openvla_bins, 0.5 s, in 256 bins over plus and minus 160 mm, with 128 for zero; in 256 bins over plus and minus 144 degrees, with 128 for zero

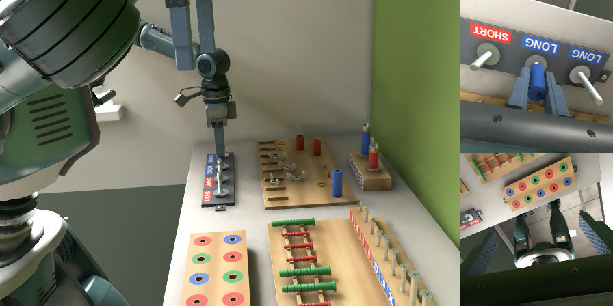R -42 -132 646, 7 93 36, -18 36 -91, 110. L -23 -11 1213, 7 93 35, 0 -35 94, 19. Base. Camera 1333, -7 -93 -36

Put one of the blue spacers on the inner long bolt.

128 128 128 128 128 128 255 129 138 132 128 128 128 1 128 128 128
